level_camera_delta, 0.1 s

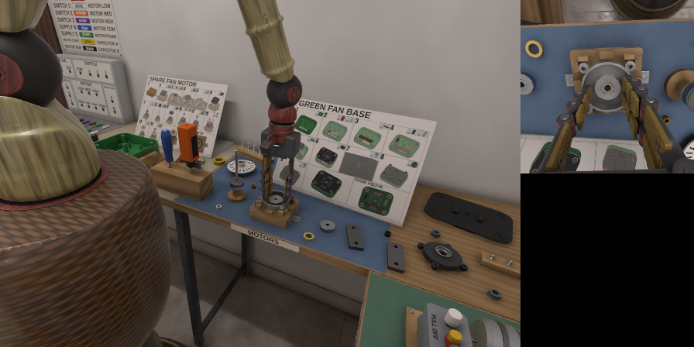R 57 412 642, -1 100 0, -90 -1 43, 44. Base. Camera 484, 1 48 88, 100 -3 0

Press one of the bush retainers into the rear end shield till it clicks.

R500498500500500500501
